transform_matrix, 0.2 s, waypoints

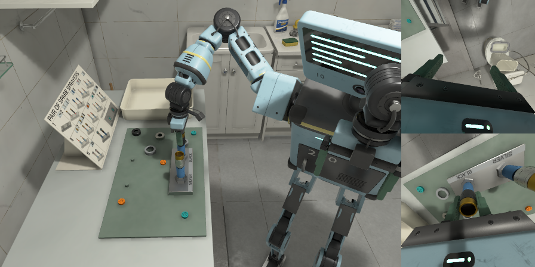R 205 -556 133, 0 0 -100, 92 39 0, 34. L 431 23 450, 0 0 -100, 0 100 0, 110. Base. Camera 931 -20 912, -65 -40 -64, -52 85 0
right matrix: -0.389 0.921 0.001 0.205 0.921 0.389 0.002 -0.556 0.002 0.001 -1.000 0.133; gripper: 0.034
left matrix: -1.000 0.000 0.001 0.431 0.000 1.000 0.000 0.023 -0.001 0.000 -1.000 0.450; gripper: 0.110
base: 0.000 0.000 0.000

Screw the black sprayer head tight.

right matrix: 0.332 0.943 -0.001 0.204 0.943 -0.332 -0.009 -0.559 -0.009 0.002 -1.000 0.133; gripper: 0.030
left matrix: -1.000 0.001 0.001 0.431 0.001 1.000 0.000 0.023 -0.001 0.000 -1.000 0.450
